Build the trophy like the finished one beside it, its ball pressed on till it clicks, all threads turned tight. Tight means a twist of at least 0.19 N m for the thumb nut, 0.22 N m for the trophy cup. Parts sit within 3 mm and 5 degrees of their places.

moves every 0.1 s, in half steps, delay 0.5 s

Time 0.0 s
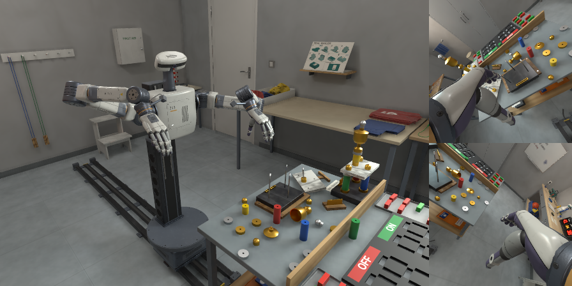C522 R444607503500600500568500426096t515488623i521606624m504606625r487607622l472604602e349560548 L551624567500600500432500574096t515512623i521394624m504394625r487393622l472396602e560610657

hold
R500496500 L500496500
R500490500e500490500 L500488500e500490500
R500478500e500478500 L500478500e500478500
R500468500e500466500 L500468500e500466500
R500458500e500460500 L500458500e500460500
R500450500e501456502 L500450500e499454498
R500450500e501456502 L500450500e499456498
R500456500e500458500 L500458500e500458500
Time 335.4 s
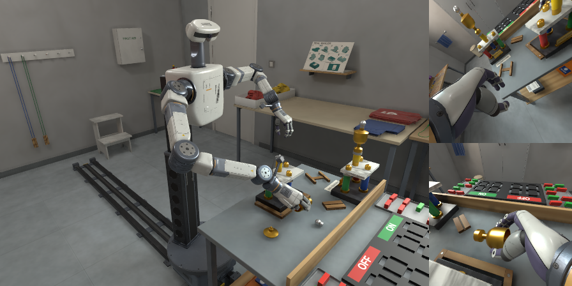C522 R585671492548579539564500423051t515512624i524578625m506578625r490542556l478542551e469605477 L594642618500600500433500574035t515478624i524428625m506428626r490460566l479461560e565568714

R487404558451464514500
R486424564447460516500
R484444569444458516500
R484460569444458516500
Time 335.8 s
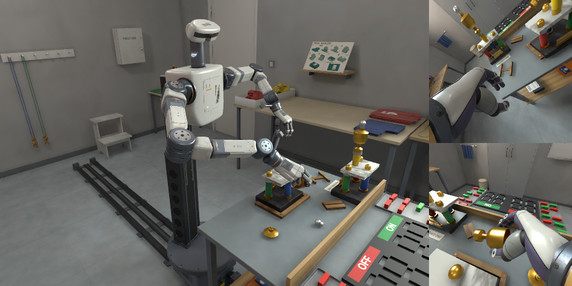C522 R584642496542585533571493429051t515512624i524578625m506578625r490543556l478542551e468591471 L594642618500600500433500574035t515478624i524428625m506428626r490460566l479461560e565568714

R483470567443458517500e556450514
R483474567443458517500e562450520
R481478568443458517500e562448524
R480482566445460517500e567450533
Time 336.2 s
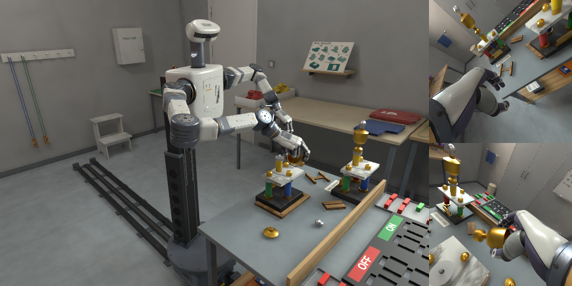C522 R581624505529595514585481450051t515512624i524578625m506578625r490543556l478542551e474576469 L594642618500600500433500574035t515478624i524428625m506428626r490460566l479461560e565569714

R482486561449462515500e560452532
R483488556454466512500
R487500542467474510500
R493504527479484507500
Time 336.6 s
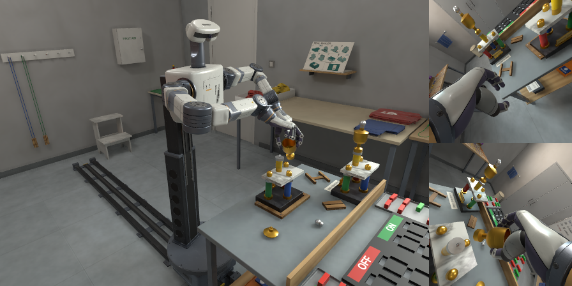C522 R576615520518595475598480493051t515512624i524578625m506578625r490543556l478542551e486566472 L594642618500600500433500574035t515478624i524428625m506428626r490460566l479461560e565568714

R495504512489492504500
hold
hold
hold
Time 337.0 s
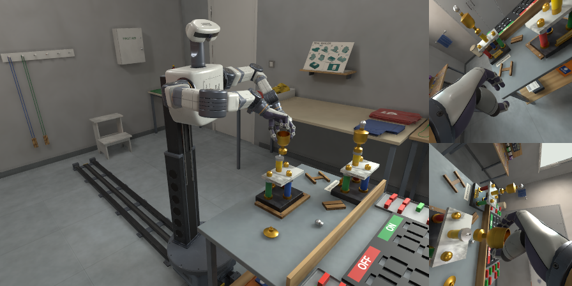C522 R573612530519584449597492523051t515512624i524578625m506578625r490543556l478542551e499557479 L594642618500600500432500574035t515478624i524428625m506428626r490460566l479461560e565569714

R499512503504500500500
R499526503507500500500
R501530502505500501500
R500526500t501521497i499489499m500490498
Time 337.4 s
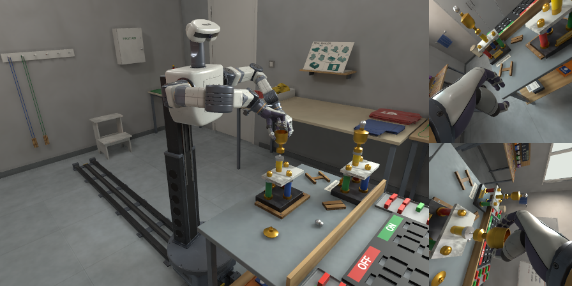C522 R571612535521576439594501534051t515512624i524578625m506578625r490543556l478542551e503555482 L594642618500600500433500574035t515478624i524428625m506428626r490460566l479461560e565568714

R500516500t500507500i500496500m500497500
Rt500499500i500501500m500501500
Rt501497500i500503500m500503500
Rt501496500i500505500m500505500
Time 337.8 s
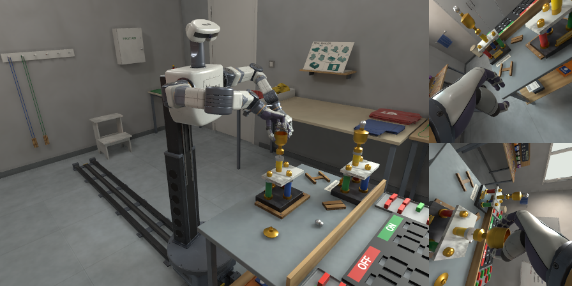C522 R571614535521578441594500534051t515512624i524578625m506578625r490543556l478542551e503557482 L594642618500600500433500574035t515478624i524428625m506428626r490460566l479461560e565568714

Rt501488500i500514500m500514500r500498503l500499504
Rt500491500i500512500m500512500r500499503l500499503
Rt500495500m500508500r500498506l501498506
Rr500499503l500500503
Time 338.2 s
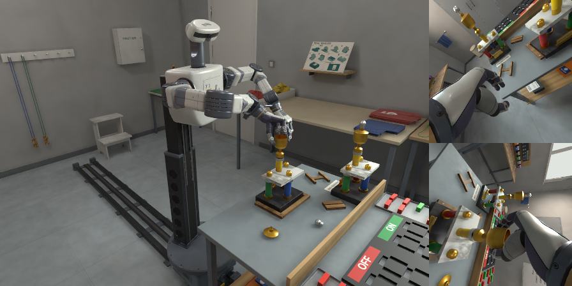C522 R571617535521578442594500534053t514511625i524578626m506579626r490543556l478542551e503559482 L594642618500600500433500574035t515478624i524428625m506428626r490460566l479461560e565568714

R500498500501496502500l500500503
R500490496510474513500r500500502l500500502
R498480492518450524500e425464458
R496480489522438531500r500500502
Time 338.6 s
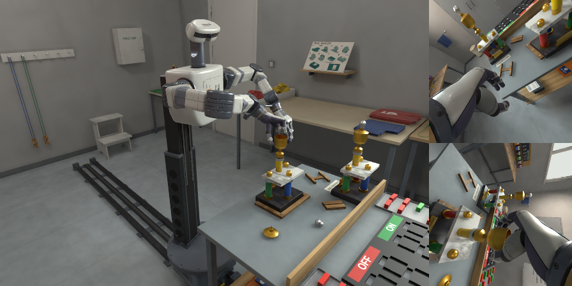C522 R571618535521579442594500534074t515501625i524591626m506591626r490542559l478541553e503559482 L594642618500600500433500574035t515478624i524428625m506428626r490460566l479461560e565568714

R499486489521436532500r500500502l500500501
R503490494516438532500
R507492496511438535500r500500502
R508494498505438536500r500499501l501499501
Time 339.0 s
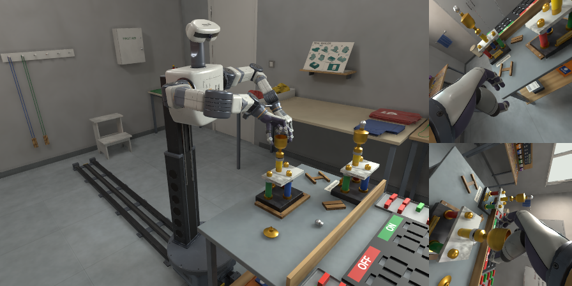C522 R571618535522581445591503541077t515501625i524593626m506593626r490541562l478540557e500558480 L594642618500600500433500574035t515478624i524428625m506428626r490460566l479461560e565568714

R506496499503436537500t500501500i500499500m500498500r500499501
R503498501497432539500t500504500i500496500m500496500
R502498503491432537500
R502498503490432527500t500499500i500501500m500500499
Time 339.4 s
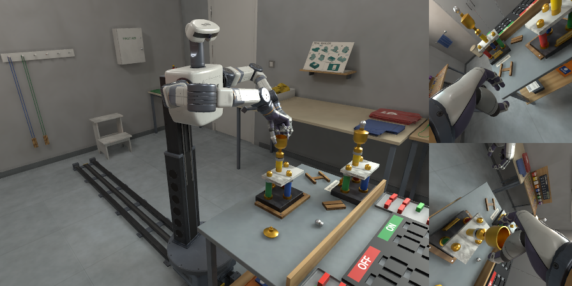C522 R570615534521592467562514577077t515501625i524593626m506593626r490541565l478540559e489551475 L594642618500600500433500574035t515478624i524428625m506428626r490460566l479461560e565568714

R499500503494430513500t500504500i500499500m500497500r500500499l500500499
R496500500498428504500t500499500i500501500m500499500r499500500l500501500e529504523
R494500497500430500500t500505500i500497500m500497500r500500499l500500499
R495500496500428500500t500508500i500495500m500496500r500500497l500500498
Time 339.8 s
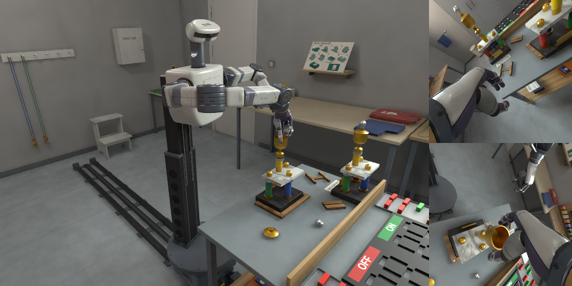C522 R571614534509596475516524596074t515502625i524591626m506591626r490540566l479539560e498553479 L594642618500600500433500574035t515478624i524428625m506428626r490460566l479461560e565568714

R499502498500428500500t500511500i500494500m500495499l501500497e520500519
R501500497500428500500t500498500i500501500m500502500r500500501l500500501
R499500498500430500500r500500502
R497506499500430500500t499493499l500500502
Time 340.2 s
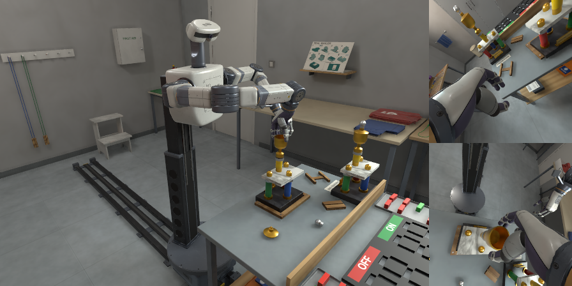C522 R571614534510596474464528589069t515505625i524590626m506588625r490540566l479539559e509556487 L594642618500600500433500574035t515478624i524428625m506428626r490460566l479461560e565568714

R498512497499430498500t500500499i500499499m500497500r500500501e511498512
R500512496499430498500t500504500i500497500m500495500e511496512
R500506496498430501500t500506500i500496500e508494509
R499502498498450501500t500506500i500494500m500495500
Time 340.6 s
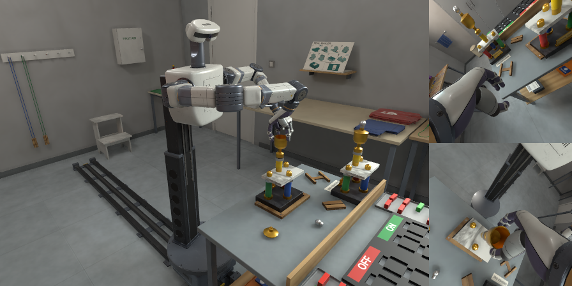C522 R571614534522596483424528559058t516511625i524585626m506585625r490540563l479539557e513556490 L594642618500600500433500574035t515478624i524428625m506428626r490460566l479461560e565569714

R500500500500480500500t499500500m500495500
R501500502500532500500t500499500i500495500m500499500
R502500503500582500500t500503500i500499500m500499500e493504492
R503500505500612500500t501509500i500498500m500498500r500501498l500500499
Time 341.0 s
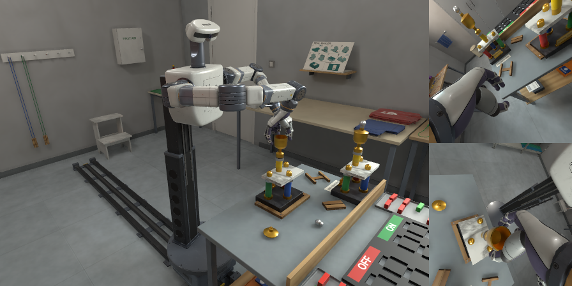C522 R571616534528596495406528519065t515506624i524587625m506587625r490540566l479539559e515556493 L594642618500600500433500574035t515478624i524428625m506428626r490460566l479461560e565569714

R503500505502620499500t501513499i499496500m500494499r500500497l501500497
R505500504502620499500i499494500e470502471
R505500504500620500500t500511499i499492500m500492499r500500497
R505500504500620500500r500500497l501501498e463484471
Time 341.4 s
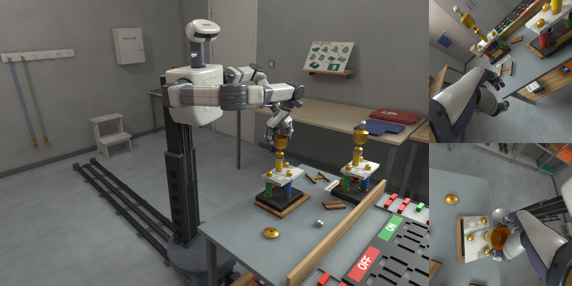C522 R571616534528596500404528500058t515509624i524582625m506582625r490540566l479539559e516556493 L594642618500600500433500574035t515478624i524428625m506428626r490460566l479461560e565569714

R505500501499620498500l501500498
R506500499499620498500i499494499r500500497l500500498
R508500498501620497500l500500498e463466480
R507500496502616499500e467454487
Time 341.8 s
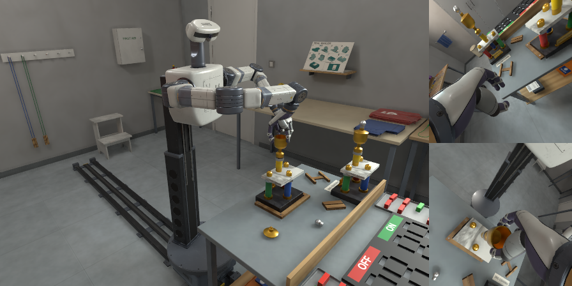C522 R571616534518596479437528572055t515513624i524583625m506583625r490540563l479539557e512557489 L594642618500600500433500574035t515478624i524428625m506428626r490460566l479461560e565568714

R505498497500612500500r500501498l500501498e477440500
R504500495500610500500
R504500495500606500500e494438517
R503498494500606500500r499501498l500501499
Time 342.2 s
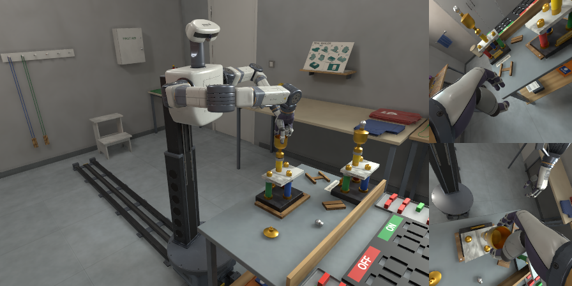C522 R571616534495596472515528595055t515512624i524582626m506582625r490540560l479539555e504554483 L594642618500600500433500574035t515478624i524428625m506428626r490460566l479461560e565568714

R501498495500606500500
R501500495500606500500e516456532
R499500494500612500500r500502499l500501499
R499498494501616502500e530464545
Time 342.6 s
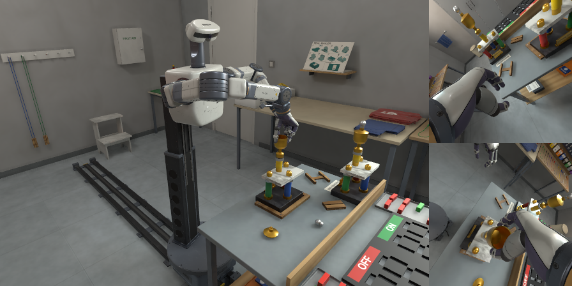C522 R572616534477596485581527552054t515512624i524582625m506582626r490541558l479540552e498543482 L594642618500600500433500574035t515478624i524428625m506428626r490460566l479461560e565569714

R497498495501622502500
R495498496500618500500t499509499i499495500m500495499
R496498498500578500500t500504500i500498500m500498500
R499498498501532502500t500499500i500501500m500501500r500499500
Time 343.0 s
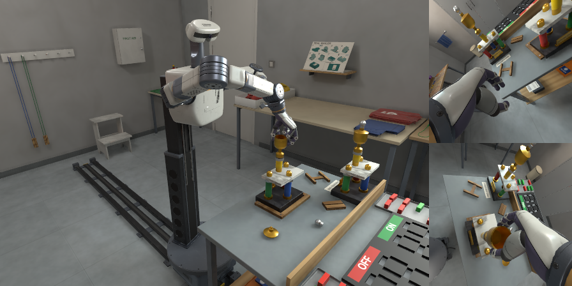C522 R572616534473596503596527491054t515512624i524582625m506582626r490541556l478541551e500532487 L594642618500600500433500574035t515478624i524428625m506428626r490460566l479461560e565569714

R499498498501506502500t501497500i500503500m500503500
Rt501496500i500505500m500505500e503494505
R500500500t500495500i500506500m500506500r500498503l501498502
Rr500499506l501497504
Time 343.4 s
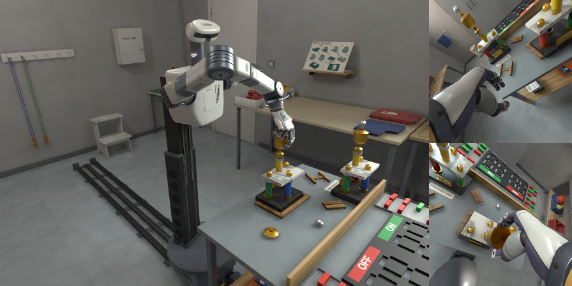C522 R571616534484596522557527422054t515512624i524581625m506581626r490543556l478542551e506527496 L594642618500600500433500574035t515478624i524428625m506428626r490460566l479461560e565569714

Rt500498500i499502500r500499505l500499504
Rl500499503
R500500500500494500500r500500502
R503500501500460500500r500500502l500500502
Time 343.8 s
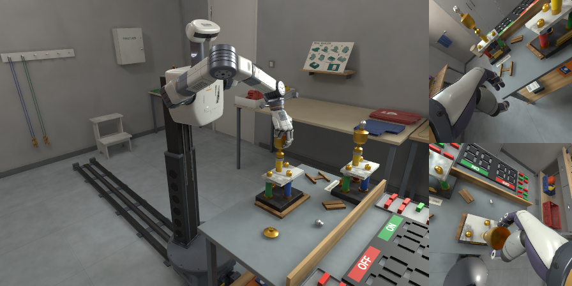C522 R571616533490596526536527411059t515509624i524583625m506583626r490542556l478542551e508526498 L594642618500600500433500574035t515478624i524428625m506428626r490460566l479461560e565568714

R504502502500418500500r500500502l500500502e476512470
R504502502500396500500r500500502
R502500503500390500500r500500502l501500502e468524461
R503500505500390500500r500500502
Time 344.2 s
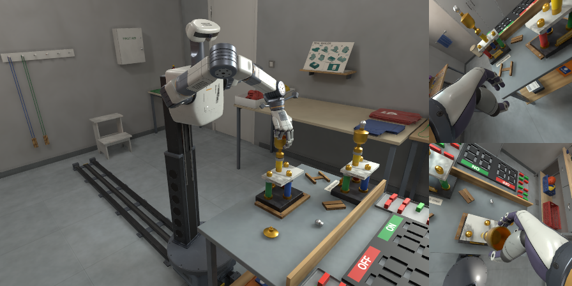C522 R571616533490596526536528411068t515505624i524588625m506589626r490541561l478540555e508526498 L594642618500600500433500574035t515478624i524428625m506428626r490460566l479461560e565568714

R501500506500390500500r500500502l501500502
R500500504500394500500e481538467
R500500504500394500500
R499500505500396500500e495570471
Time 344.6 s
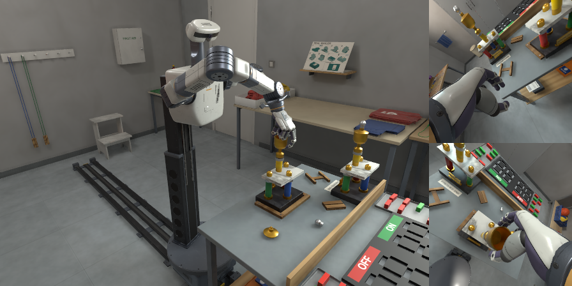C522 R572616534479596517574528439068t515505624i524588625m506589626r490541563l478539557e504528493 L594642618500600500433500574035t515478624i524428625m506428626r490460566l479461560e565568714

R498502504500396500500
R496502500500394500500
R495500503500392500500e520542502
R495500503500390500500
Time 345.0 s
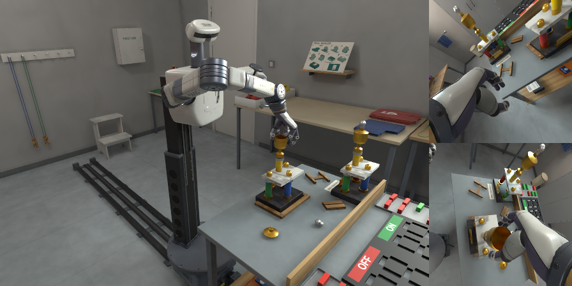C522 R572616534472596497595528510068t515505624i524588625m506589626r490541566l479539559e499536485 L594642618500600500433500574035t515478624i524428625m506428626r490460566l479461560e565569715

R495500503500390500500e533530518
R496502500500390500500
R495500499500390500500e535514526
R495500499500390500500
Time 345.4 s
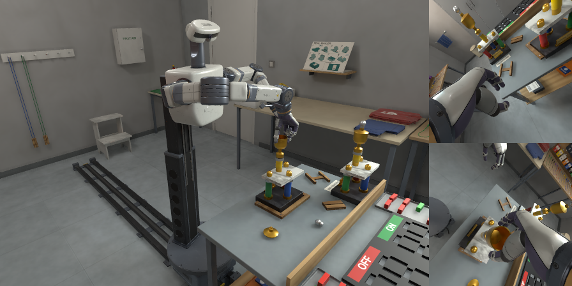C522 R572616534482596478561528574068t515505624i524588625m506589626r490541566l479539559e500549481 L594642618500600500433500574035t515478624i524428625m506428626r490460566l479461560e565569715

R496498498500390500500e536502530
R498500497500388500500e530492529
R497500495500392500500t500503500i500497500m500498500e527488526
R499500494498390501500t500505500i500495500m500495500
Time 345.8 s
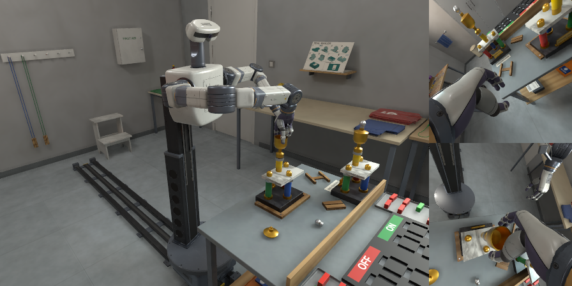C522 R571616534503596472490528595068t515505624i524588625m506589626r490541566l479539559e506556484 L594642618500600500432500574035t515478624i524428625m506428626r490460566l479461560e565568714

R499500494498392501500t500505500i500495500e514490517
R501500497500424500500t500505500i500495500m500495500
R500500500t500505500i500495500m500495500
R501502502500528500500i500499500m500499500
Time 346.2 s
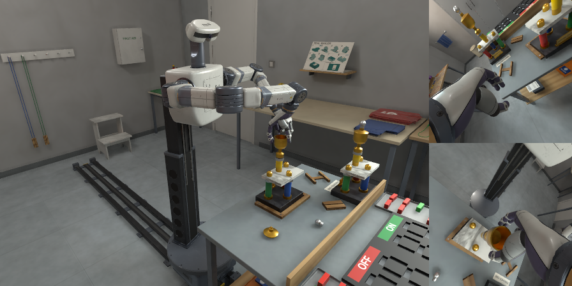C522 R571616534520596481430528566068t515505624i524588625m506589626r490541566l479539559e513557490 L594642618500600500433500574035t515478624i524428625m506428626r490460566l479461560e565568714

R502502503500582500500t500502500m500499499e493502492
R503500505500612500500t501506500i500497500m500497499r500500499l500500499
R503500505500620500500t501510500i499494500m500494499r500500497l500500497
R503500505502622499500t501511499i499493500e470500471
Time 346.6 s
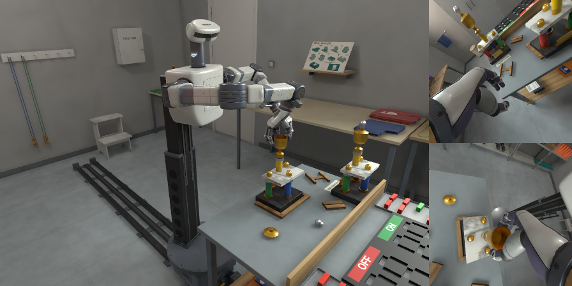C522 R571616534528596502404528494059t515510624i524583625m506584626r490541566l479539559e516555494 L594642618500600500433500574035t515478624i524428625m506428626r490460566l479461560e565569714

R504500502501620497500t501511499i499493500m500493499r500500497
R505500501499620498500r500500497l501501498e462488469
R505500501500618500500i499493499l501501498e465480474
R507500500500618500500r500500497l501501498
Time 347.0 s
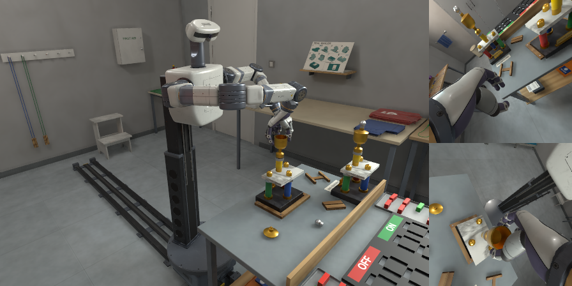C522 R571616534527596492408528527057t515511624i524583625m506584625r490541566l479539559e515556492 L594642618500600500433500574035t515478624i524428625m506428626r490460566l479461560e565568714

R506500499499620498500t500511499r500500497l500500498e464464481
R505500497501618497500
R505498497502610499500r500501497l500500498e475438500
R504498495500606500500
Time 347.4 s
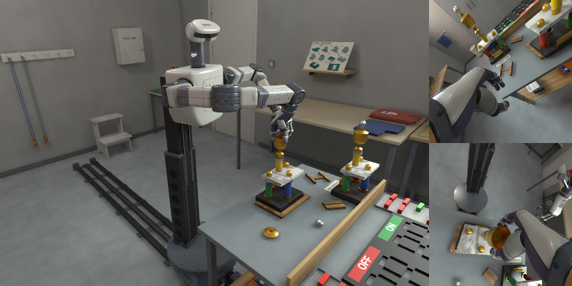C522 R571616534508596473474528592055t515512624i524582626m506582625r490541562l479540556e508555486 L594642618500600500433500574035t515478624i524428625m506428626r490460566l479461560e565568714

R504500495500606500500e494430522
R504498495500606500500r499501499l500501499
R501498495500606500500
R501500495500606500500e517450538
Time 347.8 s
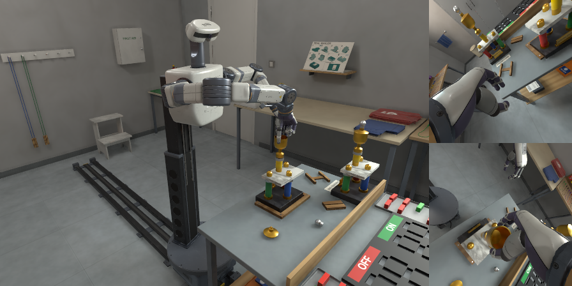C522 R571616534485596477553528580054t516512624i524582625m506582625r490541559l479540553e500548482 L594642618500600500433500574035t515478624i524428625m506428626r490460566l479461560e565568714

R501500495500610500500
R499498494500618500500e529460550
R497498495500620500500
R497498495501618502500t501510499i499495500m500496499r500501499
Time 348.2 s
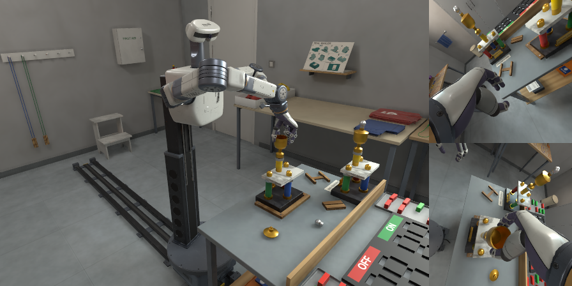C522 R572616534473596494594527520054t516512624i524582625m506582625r490542557l479541552e499534486 L594642618500600500433500574035t515478624i524428625m506428626r490460566l479461560e565568714

R498498497501582502500t500504500i500498500m500498500
R499498498500536500500t500499500i500501500m500501500r500499500
Rt500497500i500503500m500503500r500499500
R500500500501500502500t501496500i500505500m500505500
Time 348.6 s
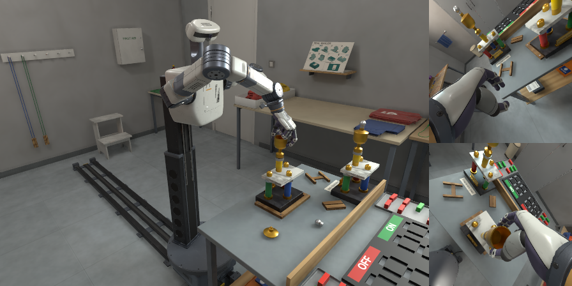C522 R571616534478596515580527447054t515512624i524581625m506581625r490542556l478541551e503525494 L594642618500600500433500574035t515478624i524428625m506428626r490460566l479461560e565568714

Rt501495500i500506500m500506500r500499502l500499501
Rr500499506l500498505
Rt500498500
R500500500l500499503
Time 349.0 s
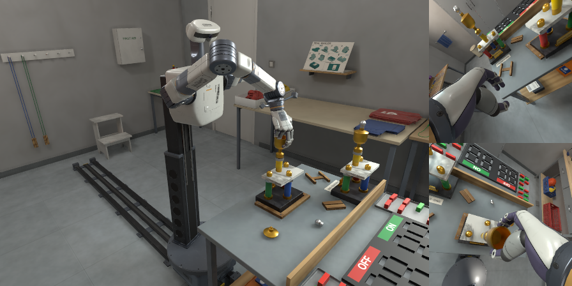C522 R571616533490596525537527411056t515510624i524582625m506582625r490542556l478541551e508523500 L594642618500600500433500574035t515478624i524428625m506428626r490460566l479461560e565569714

R500500500500498500500r500500502l501500502
R501500502500464500500r500500502l501500502
R504500502500422500500r500500502
R504500502500398500500r500500502l500500502e470520455
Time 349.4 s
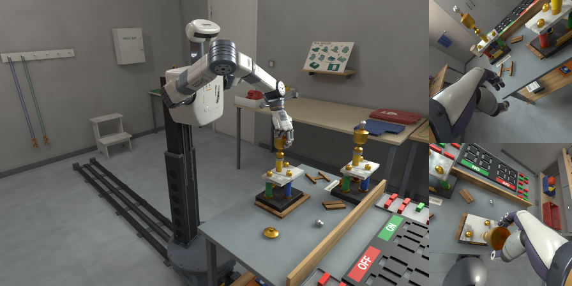C522 R572616533490596525537527411067t515505624i524588625m506588625r490541558l478540553e508523500 L594642618500600500433500574035t515478624i524428625m506428626r490460566l479461560e565569714

R502500503500390500500r500500502l500500502
R502500503502390499500r500500502e471532457
R501500506500390500500
R501500506500394500500
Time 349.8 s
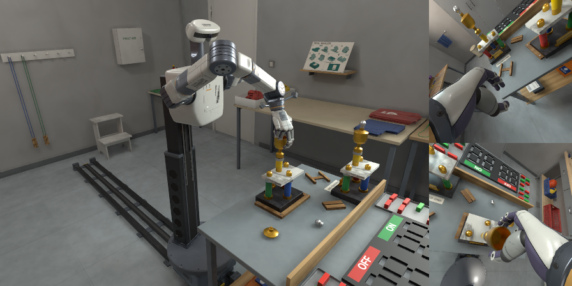C522 R572616533489596525540527412068t515505624i524588625m506588625r490540562l478539557e507524499 L594642618500600500433500574035t515478624i524428625m506428626r490460566l479461560e565569714

R500500504500394500500e486568460
R498500504500394500500
R497502502500396500500
R497502502500394500500
